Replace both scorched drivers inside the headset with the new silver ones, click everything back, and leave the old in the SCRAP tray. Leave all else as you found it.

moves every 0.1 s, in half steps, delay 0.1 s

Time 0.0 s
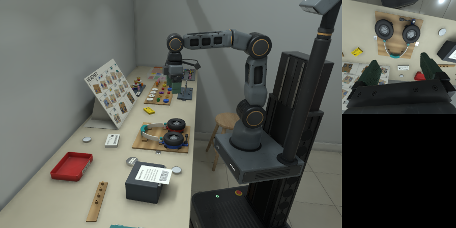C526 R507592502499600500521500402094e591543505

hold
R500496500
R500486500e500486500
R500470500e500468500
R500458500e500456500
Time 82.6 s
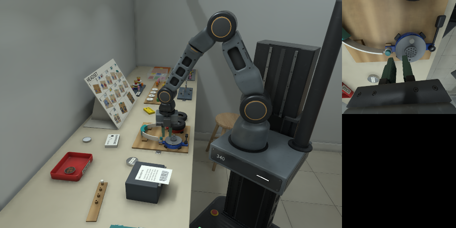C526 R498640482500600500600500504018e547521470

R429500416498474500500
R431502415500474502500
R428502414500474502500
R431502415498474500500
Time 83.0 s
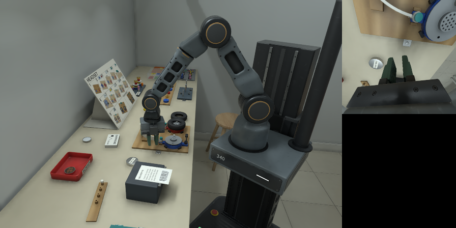C526 R484640464500600501597500523018e539525462

R429500416498474500500
R429500416498474500500
R429500416500474500500
R431502415500474500500
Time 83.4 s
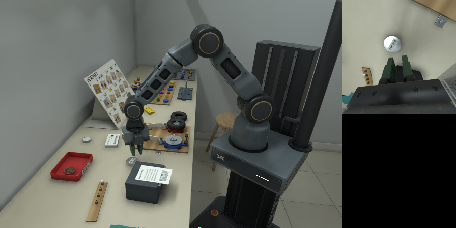C526 R469640447500600500591500540018e531532454

R431502415498474500500
R431502415498474502500
R431506419498474502500
R438518426500476500500
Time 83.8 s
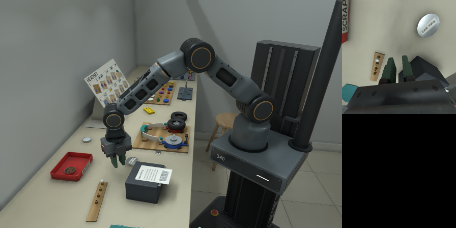C526 R454640429500600500582500557018e523542445

R448528439500480500500
R466534461500484500500
R483532480498488502500
R493520495
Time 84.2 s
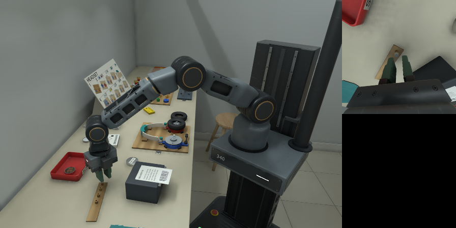C526 R445646418501600500573499568018e516555438

hold
hold
hold
R500508500
R500514502
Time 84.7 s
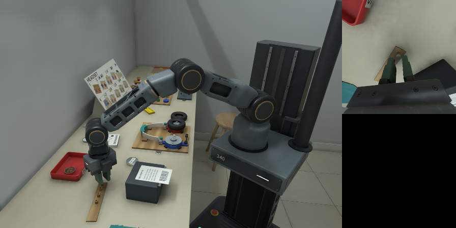C526 R444648417500600500572500569018e515557438

R500516502
R500512500
R500508500
hold
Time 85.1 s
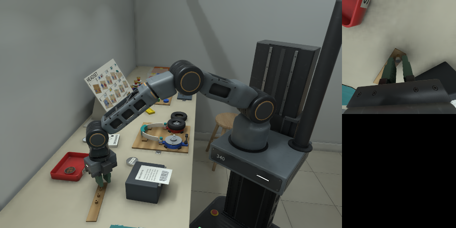C526 R444650418500600500572500569018e515558438

hold
R500500500500500500482
hold
hold
hold
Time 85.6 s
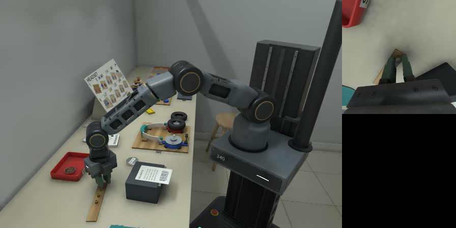C526 R444651418500600500572500569015e515559438

hold
hold
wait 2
R500492500
R502482500
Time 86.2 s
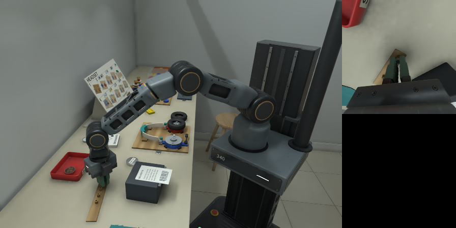C526 R444651418500600500572500569008e515559438

R505466503500504500500
R510456511500510500500
R529452530500518500500
R550458549500524498500
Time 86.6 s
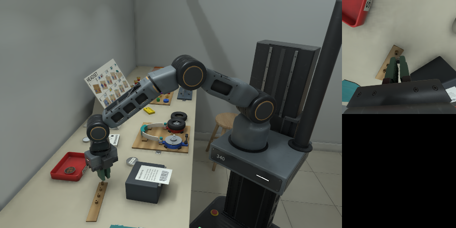C526 R446644419499600500575501566008e517554439

R568470565500528498500
R575486570502530498500
R578496575502530500500
R578500575502530500500
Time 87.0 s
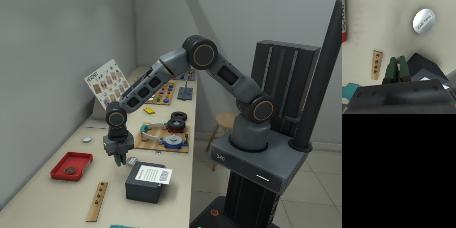C526 R460639432500600500587500549008e525539445

R578500575500530500500
R578500573500530498500
R580498575500530498500
R578498573502528500500
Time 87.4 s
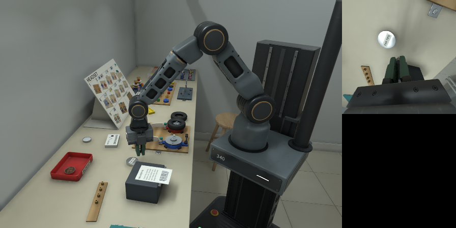C526 R476639448500600499596500529008e534529453

R578500575502530500500
R578500575500530498500
R578500573500530498500
R576502572502528500500
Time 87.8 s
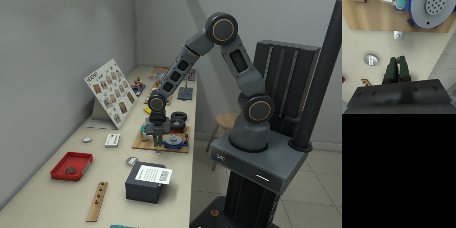C526 R493639464500600499600500507008e543522460

R569506567502526500500
R557512556502524500500
R535522533
R514530512500504498500
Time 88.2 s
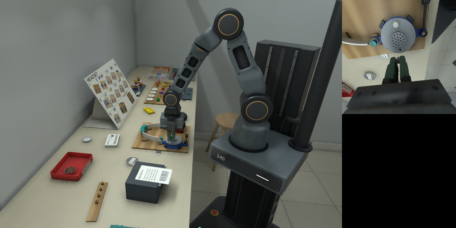C526 R507640477500600500599500489008e550519466

R500522502
R498508500500500500500
hold
hold
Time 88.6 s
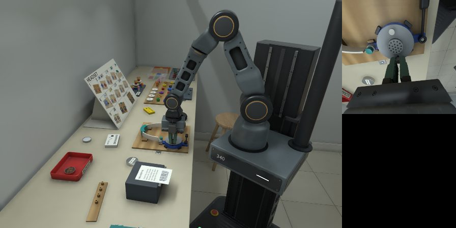C526 R507644477500600500599500488008e547521467

R498504500
R498508500
R498508500
R500508500
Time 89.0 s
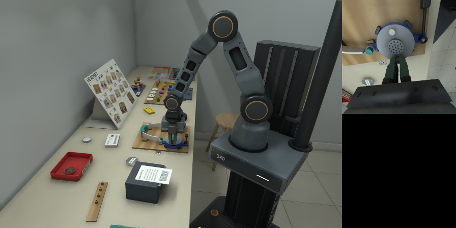C526 R507645477500600500599500488008e547521467

R500508500
R500508500
hold
hold
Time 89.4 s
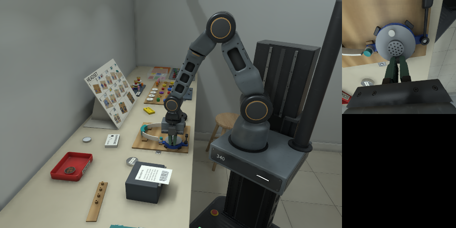C526 R507647477500600500599500488008e545522468

hold
R500502500
R500504500
R500506500
R500510500
R500512500
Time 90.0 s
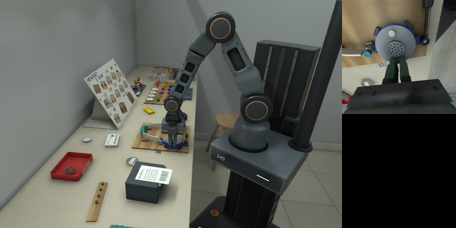C526 R507647477500600500599500488008e545522468

R500514500
R500514500
hold
R500508500
R500502500
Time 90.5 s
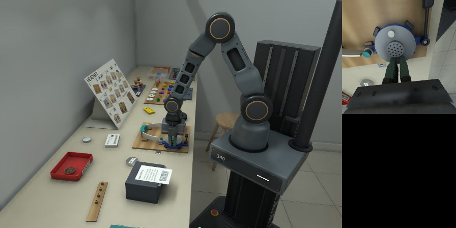C526 R507648477500600500599500488008e544522468

R500498500
hold
R500496500
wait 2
R500498500
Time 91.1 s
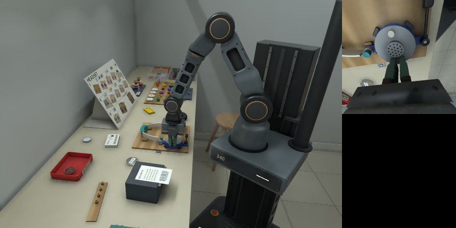C526 R507647477500600500599500488008e545522468

R500500500500500500510
hold
hold
hold
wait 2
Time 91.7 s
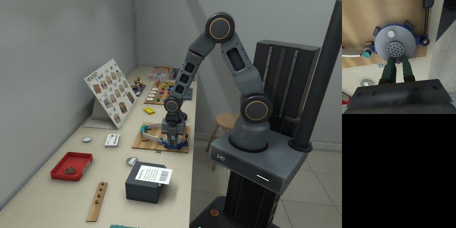C526 R507647477500600500599500488018e544522468

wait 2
R500482502
R501462510500500500488
R504458542
R509466573
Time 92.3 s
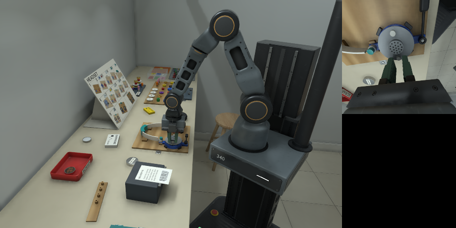C526 R508641481500600500599500489017e550520468

R511480598
R514492607
R515500613
R515500613
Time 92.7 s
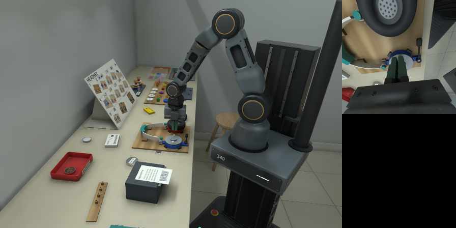C526 R510639500500600499599500488002e552520475

R515500611
R515500611
R513502611
R513502613
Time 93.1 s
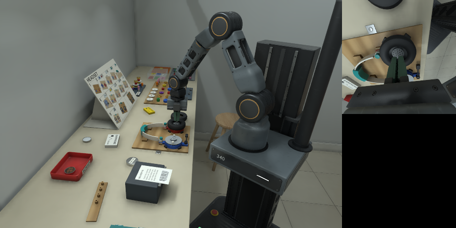C526 R513639523500600499599500488002e553523485

R515504611
R514506609
R513516601
R511528585
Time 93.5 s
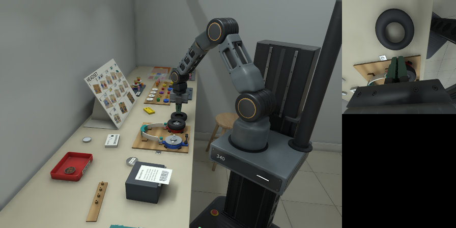C526 R516639546500600500599500488002e553529497

R506534554
R502534528
R499520508
hold
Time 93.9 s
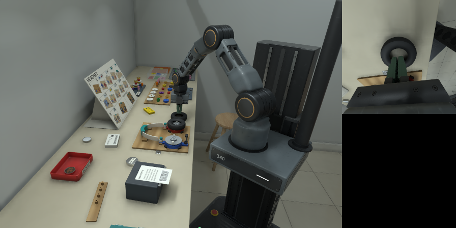C526 R518646556500600500599500489002e551536506

hold
R500500498
hold
hold
R500510500
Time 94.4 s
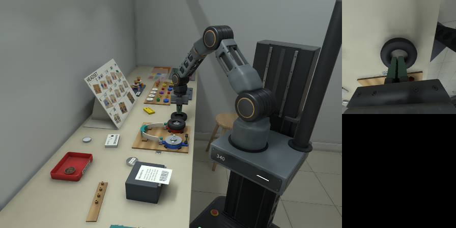C526 R517646556500600500599500488002e551537507

R500520500
R500522500
R500518500
R500514500
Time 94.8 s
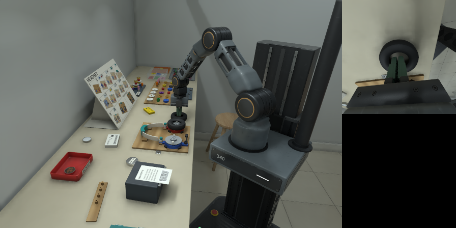C526 R517650556500600500599500488002e550539508

R500510500500500500510
R500506500
hold
hold
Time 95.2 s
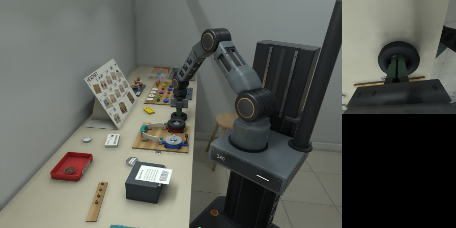C526 R517652556500600500599500488002e549540509

hold
hold
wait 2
R500492500
R500480500
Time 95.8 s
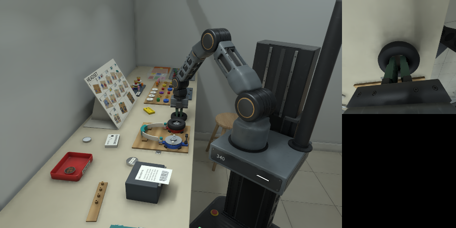C526 R517652556500600500599500488011e549540509

R499462496
R498446488
R495436466
R491436443
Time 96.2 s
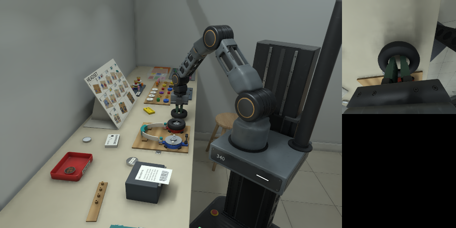C526 R517644555500600500599500488011e551536505

R488452419
R488474405
R487490399
R486496397
